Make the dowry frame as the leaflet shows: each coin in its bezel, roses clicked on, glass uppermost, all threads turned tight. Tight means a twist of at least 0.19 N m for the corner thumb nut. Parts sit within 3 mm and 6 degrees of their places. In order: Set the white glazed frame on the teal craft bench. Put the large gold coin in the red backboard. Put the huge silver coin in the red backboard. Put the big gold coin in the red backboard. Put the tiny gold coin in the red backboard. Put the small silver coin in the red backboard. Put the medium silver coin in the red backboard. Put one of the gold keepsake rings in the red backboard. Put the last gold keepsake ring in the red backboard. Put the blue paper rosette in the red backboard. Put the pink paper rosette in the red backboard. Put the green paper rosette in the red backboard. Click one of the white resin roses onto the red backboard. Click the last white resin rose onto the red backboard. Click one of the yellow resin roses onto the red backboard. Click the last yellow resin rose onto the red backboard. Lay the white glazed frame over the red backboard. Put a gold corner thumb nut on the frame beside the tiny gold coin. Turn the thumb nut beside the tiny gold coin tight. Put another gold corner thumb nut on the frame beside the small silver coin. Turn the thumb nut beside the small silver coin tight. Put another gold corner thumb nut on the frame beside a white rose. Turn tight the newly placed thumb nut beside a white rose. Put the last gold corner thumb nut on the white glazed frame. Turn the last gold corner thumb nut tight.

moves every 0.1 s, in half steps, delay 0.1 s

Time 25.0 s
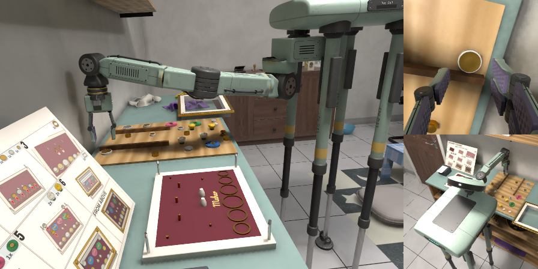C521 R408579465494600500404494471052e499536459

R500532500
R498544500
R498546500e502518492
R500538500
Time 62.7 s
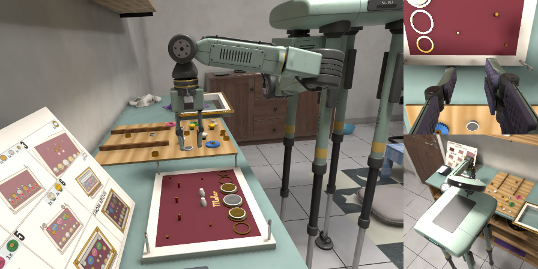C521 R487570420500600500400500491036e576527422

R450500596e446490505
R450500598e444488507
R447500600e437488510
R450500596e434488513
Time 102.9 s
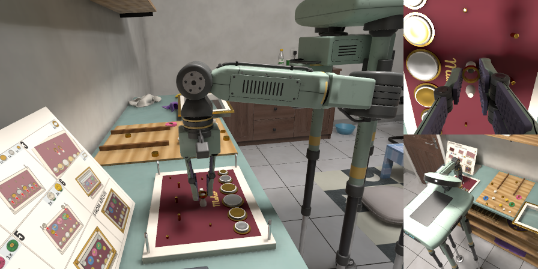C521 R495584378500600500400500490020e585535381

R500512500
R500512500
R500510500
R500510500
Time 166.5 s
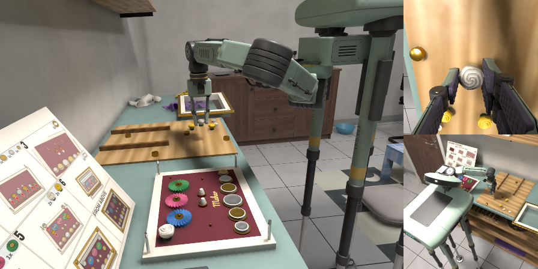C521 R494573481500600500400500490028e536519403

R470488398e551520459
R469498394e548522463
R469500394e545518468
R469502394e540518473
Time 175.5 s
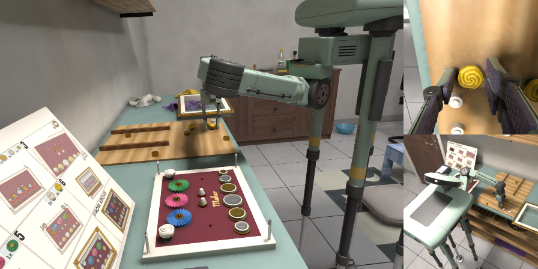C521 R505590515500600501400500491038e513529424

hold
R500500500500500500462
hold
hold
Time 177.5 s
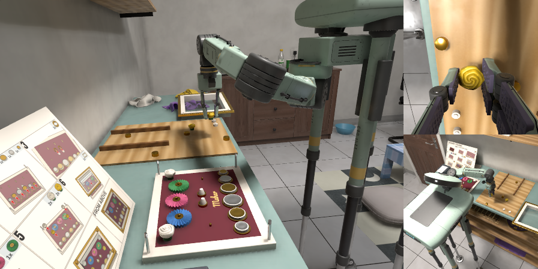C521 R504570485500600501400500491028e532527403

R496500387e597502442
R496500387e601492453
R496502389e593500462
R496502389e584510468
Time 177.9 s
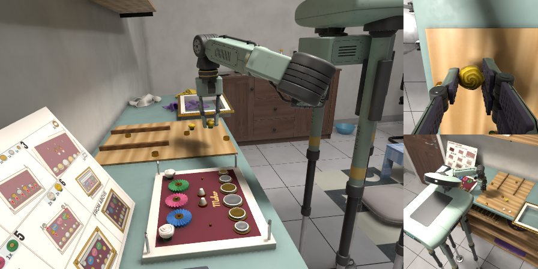C521 R503570460500600501400500491028e554527390

R494502387e586496477
R494500389e579494483
R496500387e570504488
R496500387e566490495
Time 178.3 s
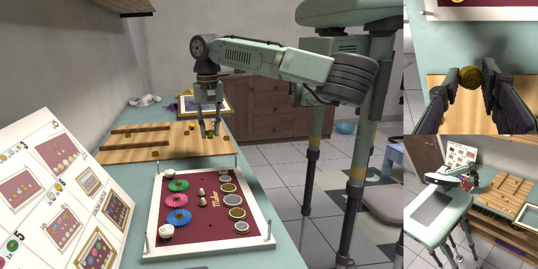C521 R502570439500600501400500491028e572527384

R494500389e553488499
R496498391e537502497
R496502389e532516494
R494502387e526516495
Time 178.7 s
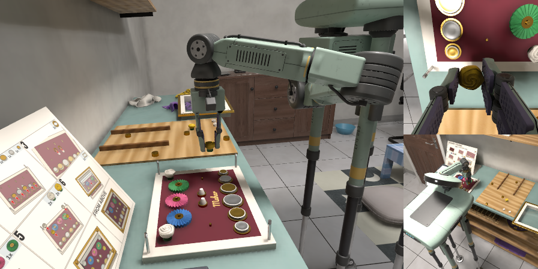C521 R501570411500600501400500491028e584527383

R494502391e515504499
R494500391e513482505
R494500389e509480506
R494500387e498496502
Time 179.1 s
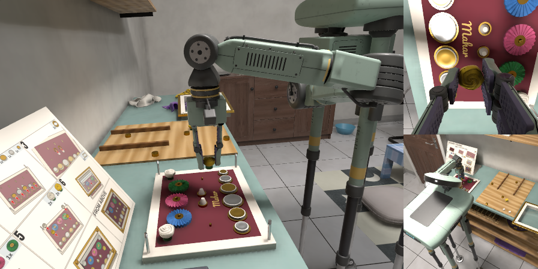C521 R500570387500600501400500491028e588528383

R493506393e488510498
R494522399e485518495
R495538413e485526493
R497552446e493524494
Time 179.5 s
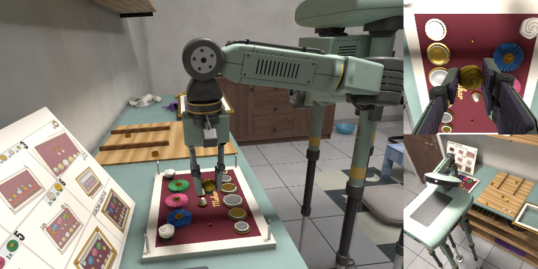C521 R499573364500600502400500491028e586529382

R497558475
R495546493
R498528500
hold
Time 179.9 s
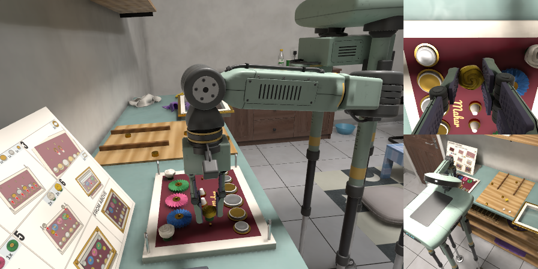C521 R499584359500600501400500491028e585535381

R500504502
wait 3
R500500500
R502502500
R502506500
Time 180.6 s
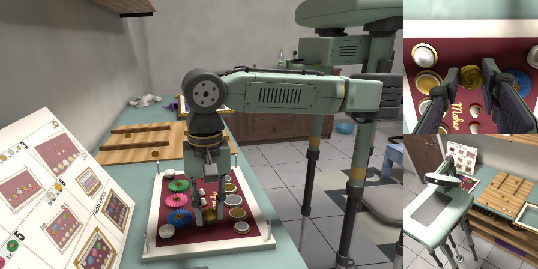C521 R499585359500600501400500491028e586536381

R500510500
R500510500
R500510500
R500510500
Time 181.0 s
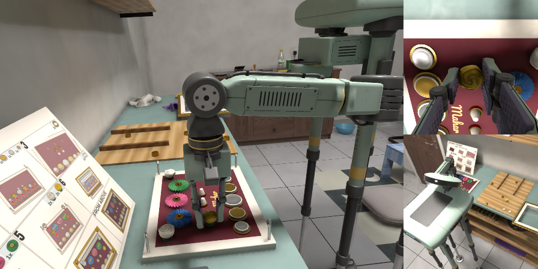C521 R499586359500600501400500491028e586537381

R500514500
R500514500
R500514500
R500518500
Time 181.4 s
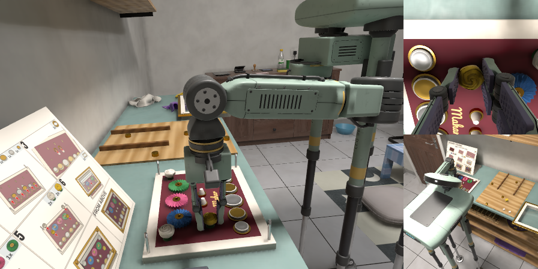C521 R499588359500600500400500491028e586537381

R500520500
R498520500
hold
R498514500
R498510500
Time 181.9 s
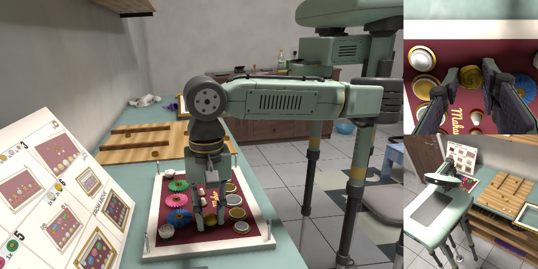C521 R499588359500600500400500491028e586538381

R498506500
R498500500
R498498500
R498496500
hold
hold
R500500500
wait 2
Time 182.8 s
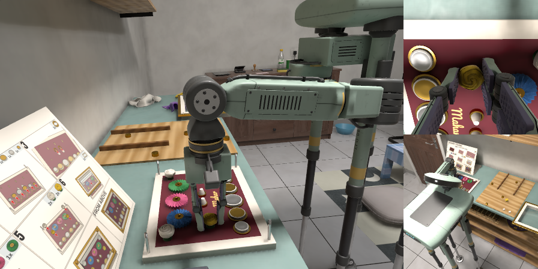C521 R499588359500600500400500491028e586538381

hold
R500500500500500500510
hold
hold
hold
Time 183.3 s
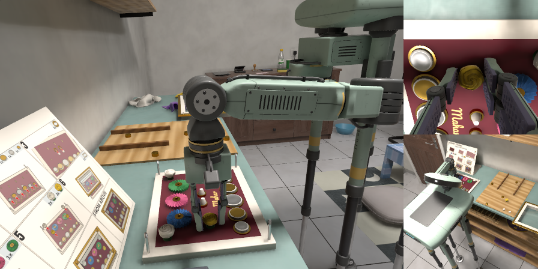C521 R499588359500600500400500491036e586538381

R500494500
R500480500
R499460504
R498436512
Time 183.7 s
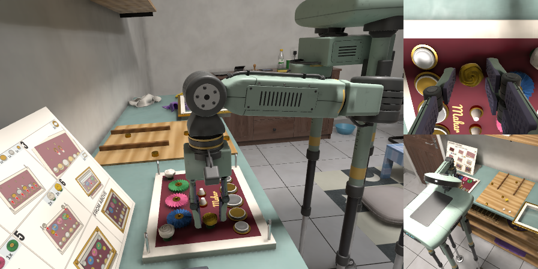C521 R499585359500600500400500491038e586537381

R496428530e496458509
R494438562
R490458590
R489480604e499484504
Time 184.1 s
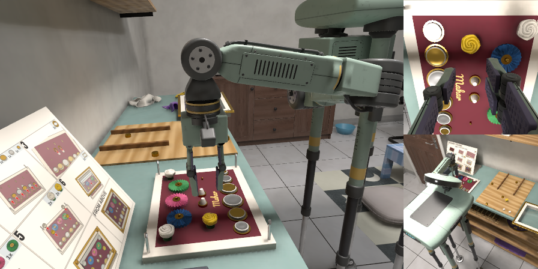C521 R498571369500600500400500491038e585530382

R488496610e497486504
R488502612e489486504
R488502612e483490503
R488500612e477490503
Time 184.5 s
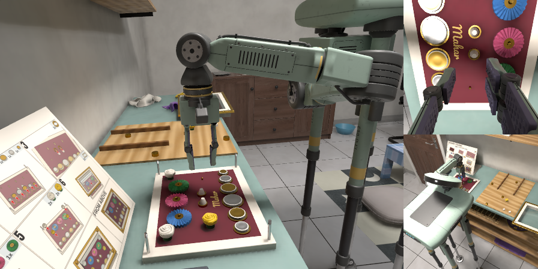C521 R496570392500600500400500491038e584526383

R488500612e470488506
R489500614e462486509
R488500610e457486510
R488500612e453482513
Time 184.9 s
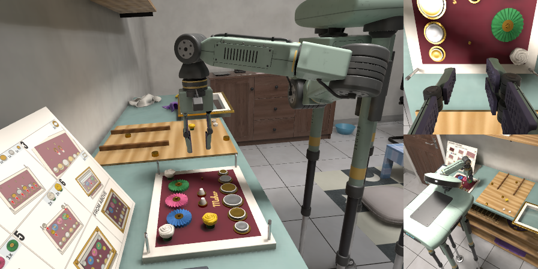C521 R493570416500600500400500491038e578523385

R488502612e448480516
R488502608e443482519
R488500608e438480524
R490500610e427494526
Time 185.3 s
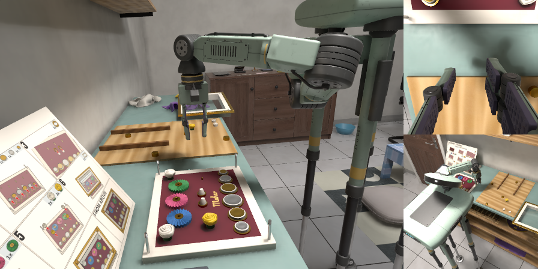C521 R491570440500600500400500491038e566519388

R488500610e417512526
R488500612
R488500612
R490500610e415508548
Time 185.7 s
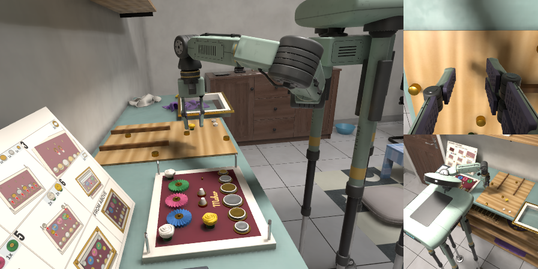C521 R488570464500600500400500491038e549518395

R488500608e414512554
R488502610
R488500608500498500500
R490500612
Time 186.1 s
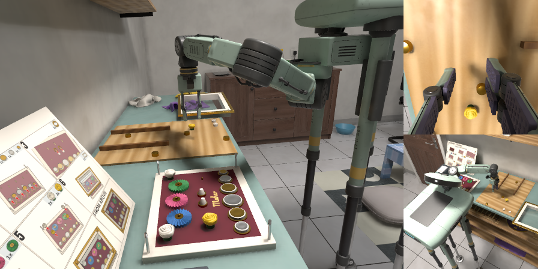C521 R486570488500600500400500491038e531519407

R488502608e429514577
R490508602e435520577
R490518588e452512568
R493532564
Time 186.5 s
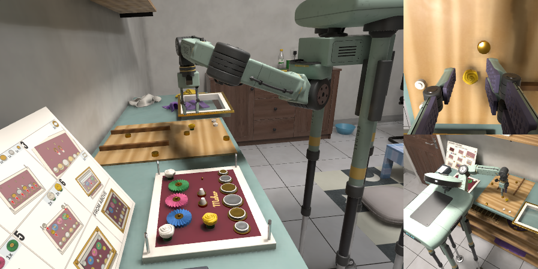C521 R484571511501600500400501490038e516520425

R496538538
R497532514
R500520502
R500510498
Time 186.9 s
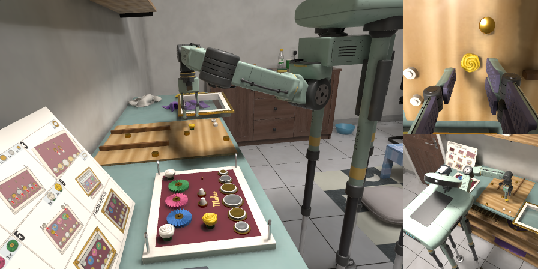C521 R483578518501600500400500490038e510523433

hold
hold
R500514500
R500528500
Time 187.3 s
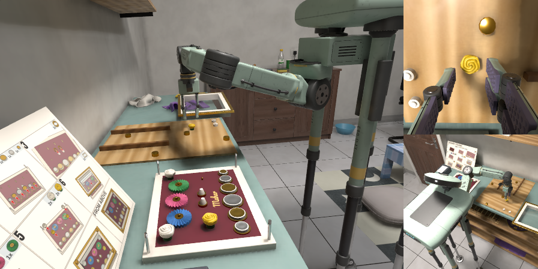C521 R483579518500600500400500490038e510524432

R500540498e497516495
R500544498e499512494
R500538498e499512494
R500524500500502502500e499510496
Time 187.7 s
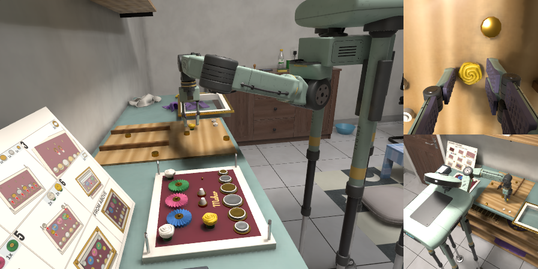C521 R483588518500600500400500490038e509527431

hold
R500502500
R500500500
R500500500500498500462
hold
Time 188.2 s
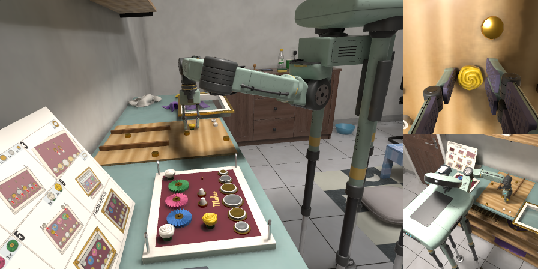C521 R483590518499600500400499491038e509528431

hold
hold
hold
hold
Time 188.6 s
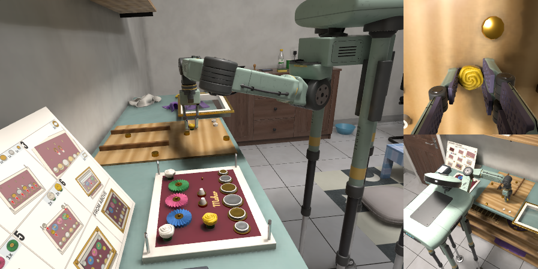C521 R483590518499600500400499490029e509528431

hold
hold
hold
hold
R500488500
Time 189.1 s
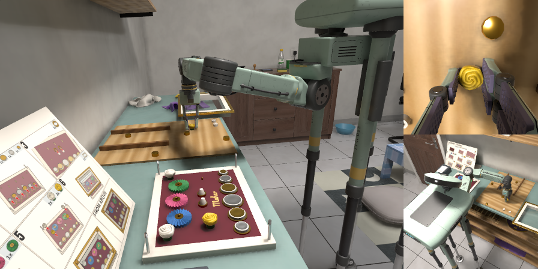C521 R483590518499600500400499490028e509528431

R500470498
R501444494
R501428484e516468491
R504428460e528466471
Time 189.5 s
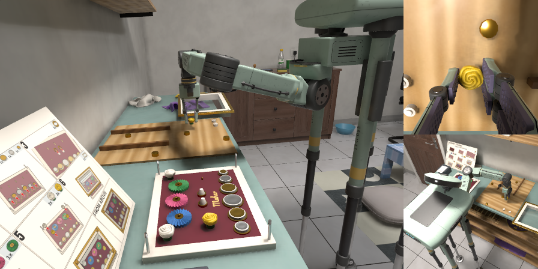C521 R483581517499600500400499490028e510525431

R507438434e539476451
R510462412e546494432
R510486400e554506423
R511498396e559512422
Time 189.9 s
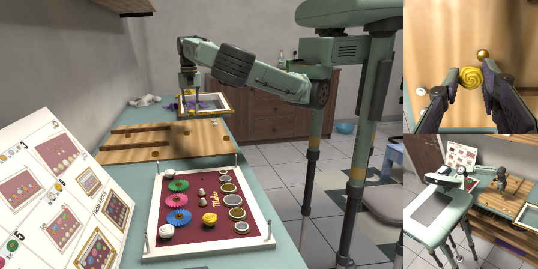C521 R485570502499600500400499490028e518521421

R512500392e565516423
R511500394e565520430
R511502394e568520436
R509502394e571520441
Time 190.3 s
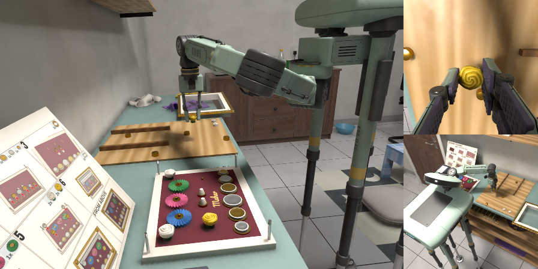C521 R487570478499600501400499490028e532524404

R509500394e572520447
R511500394e573518454
R511500394e583492462
R511500394e584486468
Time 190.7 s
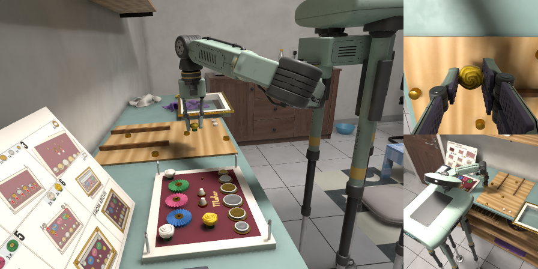C521 R489570455499600500400499491028e548529392

R511500394e575502472
R509502396e566512477
R509502394e570490486
R511500394e567486489
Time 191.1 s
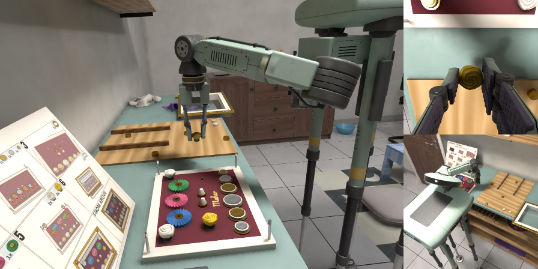C521 R492570433499600501400500491028e565529385

R511504394e557502489
R509524404e543522488
R508540422e533532488
R504550452e518530491
